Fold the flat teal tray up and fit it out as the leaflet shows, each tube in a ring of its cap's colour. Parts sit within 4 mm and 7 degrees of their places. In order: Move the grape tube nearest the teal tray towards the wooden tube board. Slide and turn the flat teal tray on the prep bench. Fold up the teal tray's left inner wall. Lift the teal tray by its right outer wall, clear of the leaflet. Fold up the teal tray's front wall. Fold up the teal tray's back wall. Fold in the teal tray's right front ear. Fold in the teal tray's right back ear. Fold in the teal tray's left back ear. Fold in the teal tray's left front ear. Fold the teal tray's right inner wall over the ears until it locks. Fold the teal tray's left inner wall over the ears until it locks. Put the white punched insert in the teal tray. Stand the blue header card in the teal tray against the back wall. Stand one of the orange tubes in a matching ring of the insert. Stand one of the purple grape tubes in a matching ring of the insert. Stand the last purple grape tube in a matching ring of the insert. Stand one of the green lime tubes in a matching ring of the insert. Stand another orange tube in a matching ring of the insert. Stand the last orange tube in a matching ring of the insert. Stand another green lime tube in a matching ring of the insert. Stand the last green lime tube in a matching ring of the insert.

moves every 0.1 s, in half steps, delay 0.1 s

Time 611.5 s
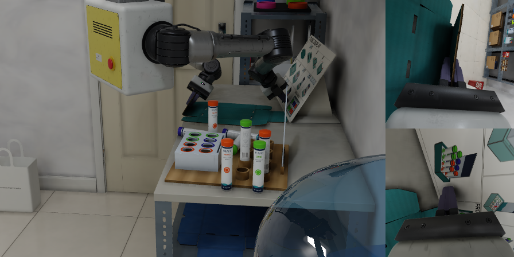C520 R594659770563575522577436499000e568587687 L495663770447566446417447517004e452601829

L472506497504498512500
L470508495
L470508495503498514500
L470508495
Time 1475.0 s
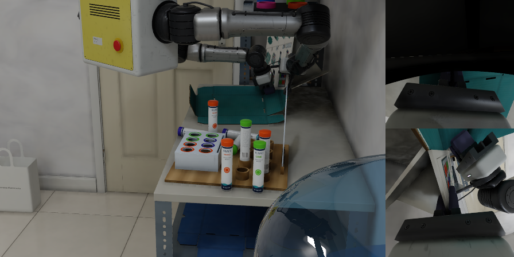C520 R590625760487539591401486492003e589564649 L580655772538592510481518403004e482607781

L501494506484500499500
L501494506484500499500
L501496506484500499500
L501496506484500499500
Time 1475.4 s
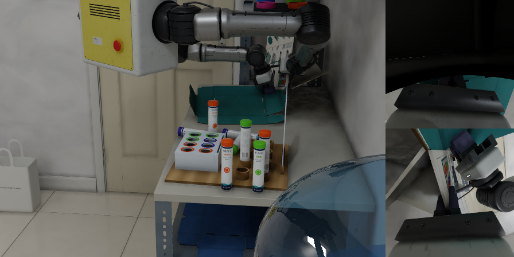C520 R590625760487539591401486492003e589564649 L580655772537593504479513403004e482607781

hold
L500494507488498500500
hold
hold
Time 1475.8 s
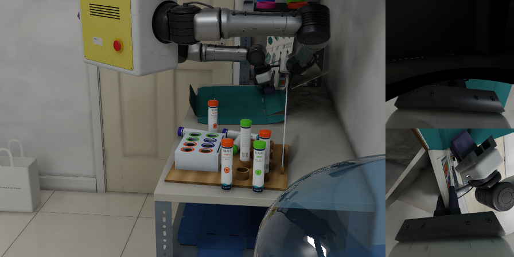C520 R590625760487539591401486492003e589564649 L580655771537593502478510403004e482607781

hold
hold
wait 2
L500494507492498497510
hold
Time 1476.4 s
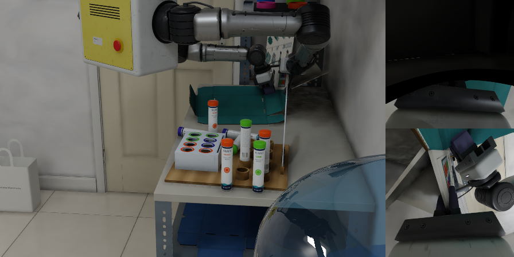C520 R590625760487539591401486492003e589564649 L580655771537593501478510403004e482607781

hold
hold
hold
hold
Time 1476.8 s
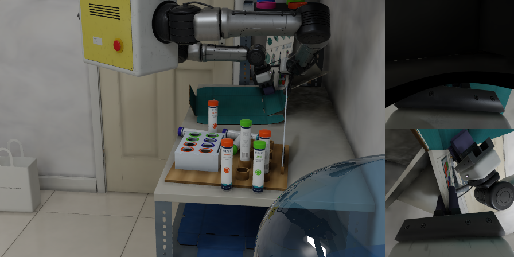C520 R590625759487539591401486492003e589563649 L580655772537593502479510403015e482607781

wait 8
L502494501
R501504498 L502494501492500497497
L500496500
R500504500 L501496498491500499497
L500496496
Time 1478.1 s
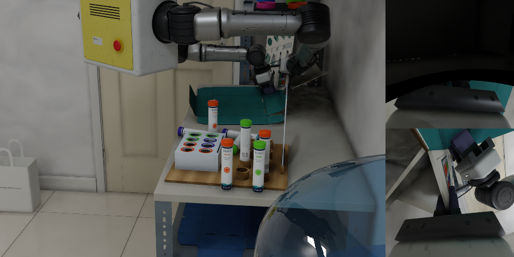C520 R590625759487539591401486492003e589563649 L580655772537593502479510403012e482607781

R499502502 L500498496
L500498496492500497500
R498502503 L500498493
R500502504 L499500490
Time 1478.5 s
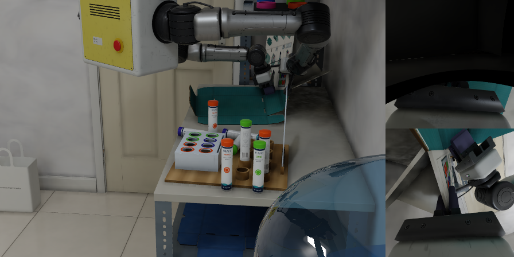C520 R590625760487539591401486492003e589563649 L580655772537593502479510403010e482607781

R499502506 L500500488491500499503
L498502487491502499503
R497500508 L498502485491502499503
R496500510 L498504485491502499503
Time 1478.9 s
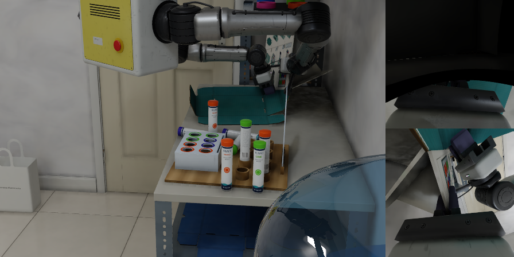C520 R590625760486539591401486491003e589563649 L580655772537593502480510403011e482607781

L498504480491502499496
R498500511
R497500512 L498506480
L498506477
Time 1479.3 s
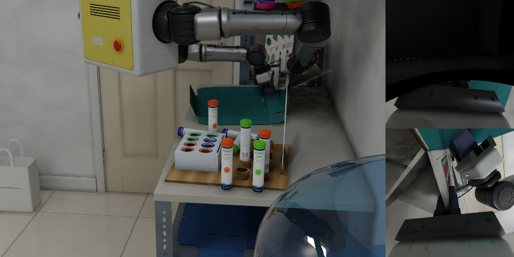C520 R590625760486539591401486491003e589562650 L580655771537593502481510402004e481608781

hold
R497502512
L498508480
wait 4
R494500513
L498506477
hold
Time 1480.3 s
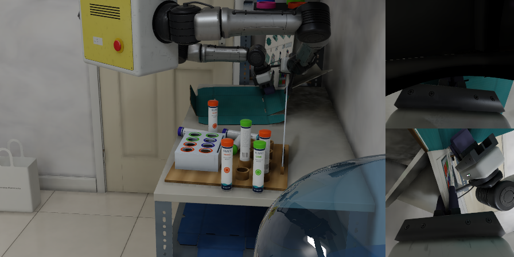C520 R590625760486538591401487491003e589563650 L580655771538593503481511402003e481608781

hold
R496502514
L499508476
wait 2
L498508473
R495502516
hold
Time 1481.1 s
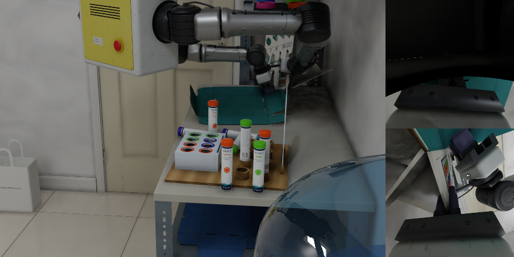C520 R590625760486538591401487491003e589563650 L580655771538593503481511402003e481608781

hold
L499508471
Le502502497
R495502516 L497508470
L498508468
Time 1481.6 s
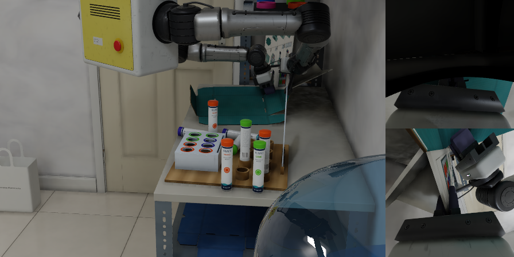C520 R590625761486538591401487490003e589563650 L580655771537593503481511402003e482607782

hold
hold
L498508468
R496502514 L499508467
hold
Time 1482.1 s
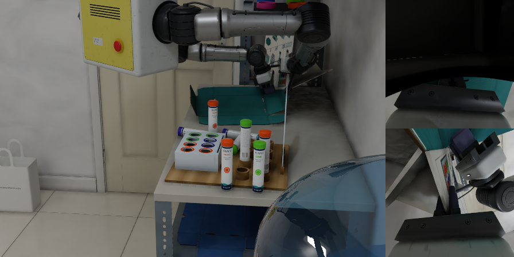C520 R590625761486538591401486490003e589563650 L580655771537593503482511402003e482607781

R495500516
L500508469
hold
L501508468
hold
R495502516 L499508467
hold
L500508465
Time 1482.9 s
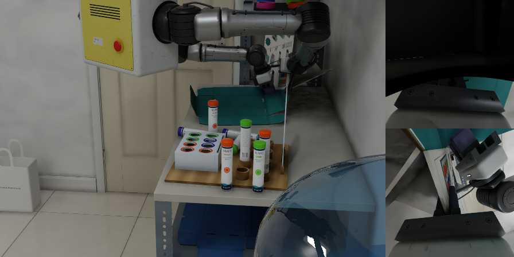C520 R590625761485538591401487490003e589563651 L580655770538593503482511402003e482607781

hold
hold
hold
L502508463
R494502517
hold
L500508462
hold
hold
R494502517
hold
L501508461
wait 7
R495502520
L502510459
hold
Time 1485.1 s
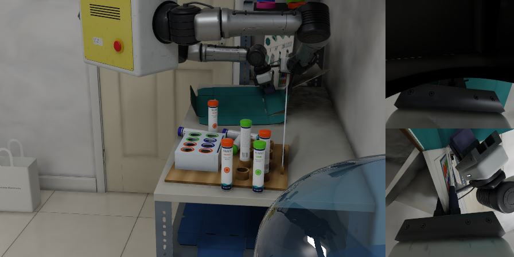C520 R590625761485537592401487490003e589563651 L580655770538593504482511402003e482607781

hold
L500510458
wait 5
R492502521 L501510456
hold
hold
L500510455
hold
hold
L501510453
hold
hold
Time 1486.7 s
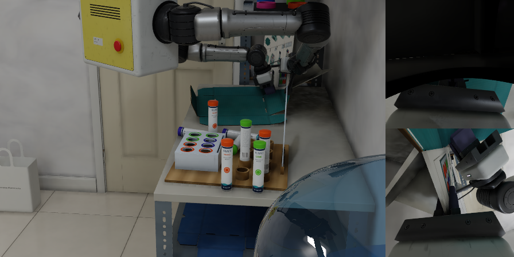C520 R590625762485537592401487489003e589563651 L580655770538593504483511402003e482607781

hold
hold
hold
hold
R492502524 L502510452
hold
hold
hold
hold
hold
hold
L500510451
hold
hold
hold
L501510449
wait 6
R492504524
hold
hold
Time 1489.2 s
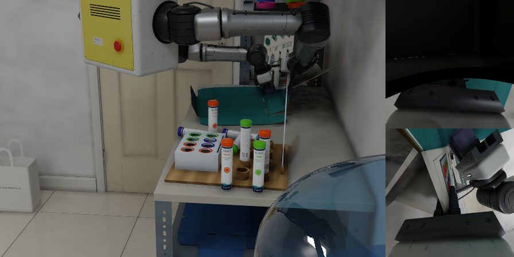C520 R590624762485537592401487489003e589563651 L580654770538593504483511402003e482607781

hold
hold
hold
hold
hold
hold
hold
hold
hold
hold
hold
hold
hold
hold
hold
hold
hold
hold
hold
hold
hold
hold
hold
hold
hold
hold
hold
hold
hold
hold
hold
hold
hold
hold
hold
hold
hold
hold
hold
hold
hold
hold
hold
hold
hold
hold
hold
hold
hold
L500512451
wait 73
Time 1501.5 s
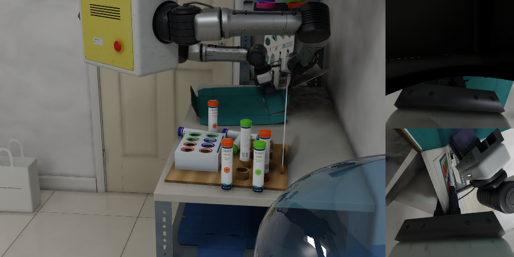C520 R590624761485536592402487489003e589563651 L580654770538592504483511402003e482608781

hold
hold
hold
hold
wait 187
